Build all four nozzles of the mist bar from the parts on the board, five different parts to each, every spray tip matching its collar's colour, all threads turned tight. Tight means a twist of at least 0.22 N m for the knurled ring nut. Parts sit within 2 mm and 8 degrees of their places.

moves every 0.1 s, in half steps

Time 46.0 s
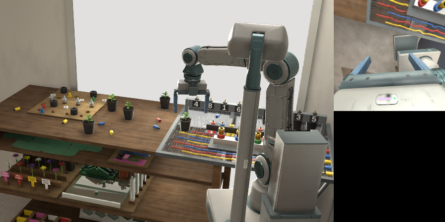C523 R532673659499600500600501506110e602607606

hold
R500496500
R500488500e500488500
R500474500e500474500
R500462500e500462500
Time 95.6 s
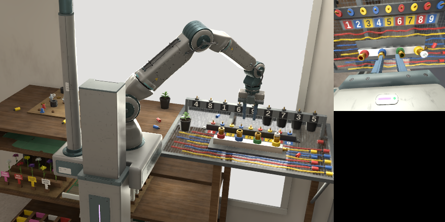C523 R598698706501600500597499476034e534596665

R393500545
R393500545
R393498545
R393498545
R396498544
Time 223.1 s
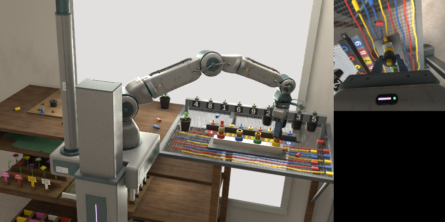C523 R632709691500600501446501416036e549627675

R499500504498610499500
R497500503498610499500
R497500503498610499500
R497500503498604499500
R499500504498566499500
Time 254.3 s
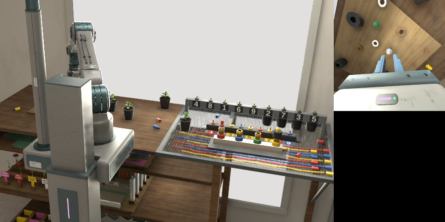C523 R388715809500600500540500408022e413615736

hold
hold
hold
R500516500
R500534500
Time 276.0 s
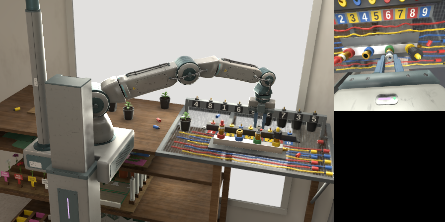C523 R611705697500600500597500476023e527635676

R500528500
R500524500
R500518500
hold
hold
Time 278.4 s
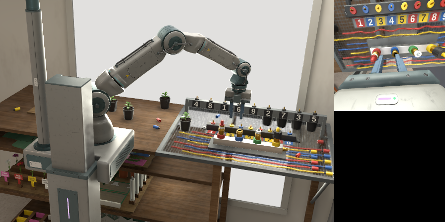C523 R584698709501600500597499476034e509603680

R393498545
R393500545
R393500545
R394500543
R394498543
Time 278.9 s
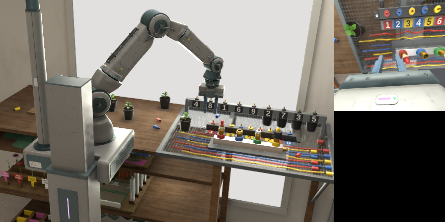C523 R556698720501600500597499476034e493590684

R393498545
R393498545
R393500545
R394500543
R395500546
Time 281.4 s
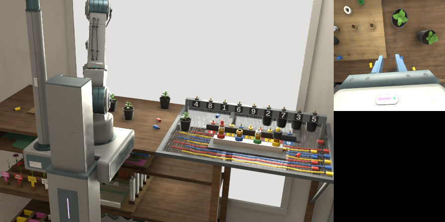C523 R416698778500600500597500477034e434585712

R395502546
R396502544
R396500544
R393500545
R393500545
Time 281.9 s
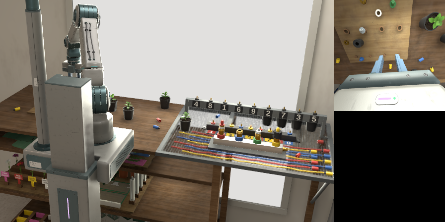C523 R388698789500600500597500477034e420595722

R395502546501502498500
R396502544
R394506543502500501500
R394514543
R398528543
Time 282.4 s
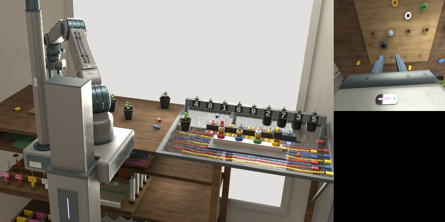C523 R360699801500600500597500476034e403613730

R405542541
R421564534
R441580527
R466574517
R485556507
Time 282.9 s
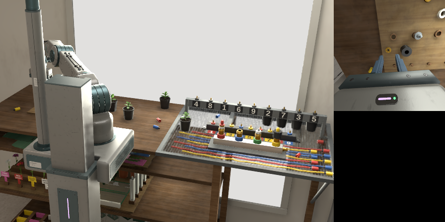C523 R341716808500600499597500477034e389644736

R497526503
R500508500
hold
hold
R502514501
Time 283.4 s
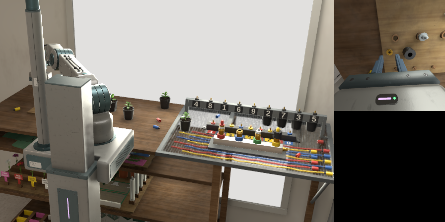C523 R341719809500600500597500477034e389647736

R501530498
R501548496
R501552496
R501544498
R500528500
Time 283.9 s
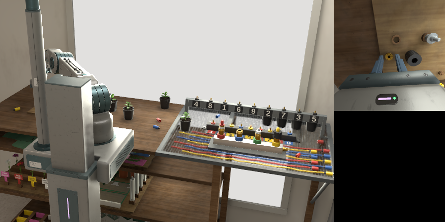C523 R341729808500600500597500476034e388652737

R500514500
hold
hold
hold
R500500500500500500484
hold
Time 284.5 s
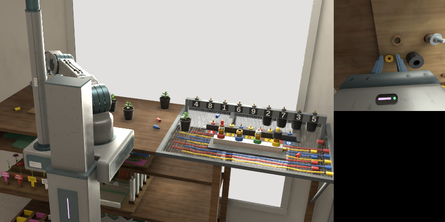C523 R341732808500600500597500476025e388653737

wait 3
R500500500500500500495
hold
hold
R501486498
R500468500
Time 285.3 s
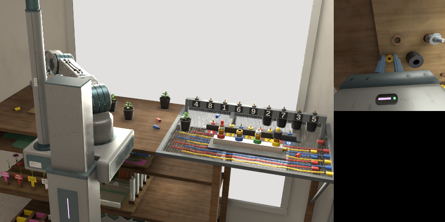C523 R341730808500600500597500477022e388653737

R502438501
R504416500
R515398495
R528396487
R551404479
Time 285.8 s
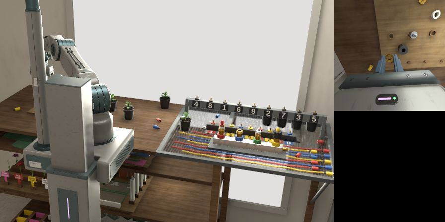C523 R345707807500600500597501477022e392635735

R573422470
R591446462e568384474
R601468459e573398472
R604486456
R605494454
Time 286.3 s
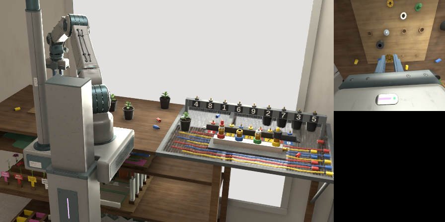C523 R369697796500600501597501476022e408606728

R607498455
R607500455498500499500
R607500455
R604498456
R606498457
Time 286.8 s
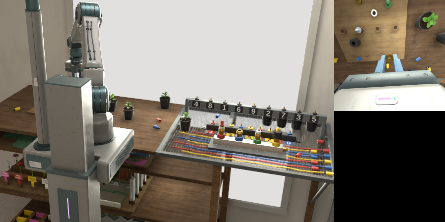C523 R397697785500600501597500476022e423591718

R607500455
R607500455
R604498456
R604498456
R606498457
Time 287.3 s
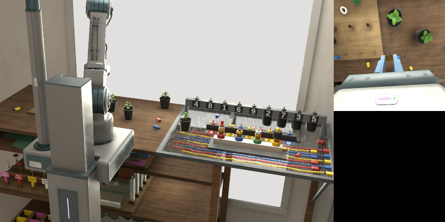C523 R422697775500600501597500476022e436582709

R607500455
R605500454
R604500456
R606498457498500499500
R607500455
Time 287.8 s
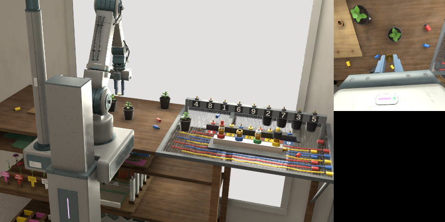C523 R453697762500600500597500476022e447578701

R607500455
R604500456500500500500
R604500456
R606498457
R607498455
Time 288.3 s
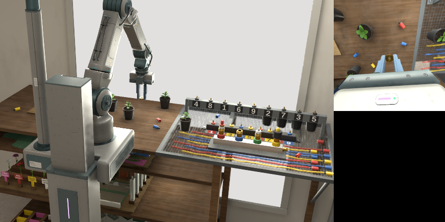C523 R481697751500600500597500476022e457576694

R607500455
R606500457
R606500457
R604500456
R605502454
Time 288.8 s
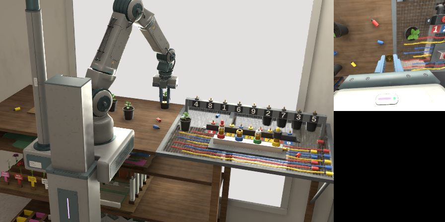C523 R509697739500600500597500476022e468578690

R605500454
R606500457
R606500457
R604502456
R604500456
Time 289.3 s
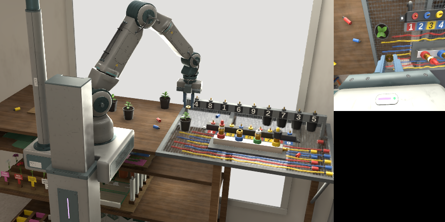C523 R537697728500600500597500476022e481583687

R604500456500500500500
R606500457
R607502455
R605500454
R604500456
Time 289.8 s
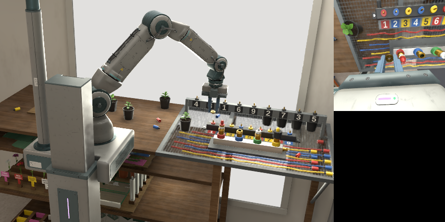C523 R562697717500600500597500477022e496592684

R604500456
R606502457
R606502457
R604502456
R604502456498500499500
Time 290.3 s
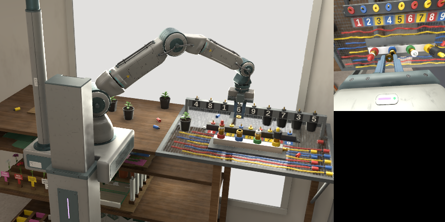C523 R589697706500600500597500477022e512607680

R604504458
R598508462
R573518470501502498500
R544524480
R520518493
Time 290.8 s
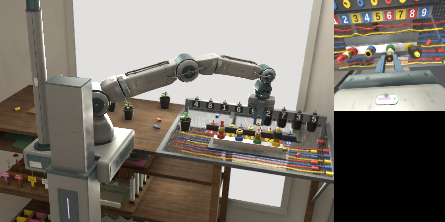C523 R610701697500600500597500476022e526633677

R507506498
hold
hold
R500512500
R500528500
R500534500
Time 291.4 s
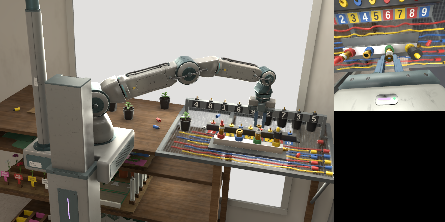C523 R611705697500600500597500476022e527636677

R500528500
R500518500
hold
hold
R500500500500500500512
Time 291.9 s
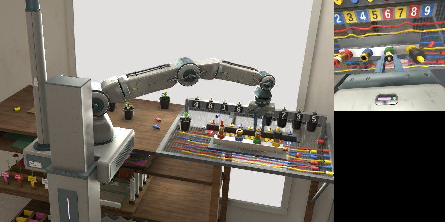C523 R612709697500600500597500476022e527637677

hold
hold
hold
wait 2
R499480502
R494460504
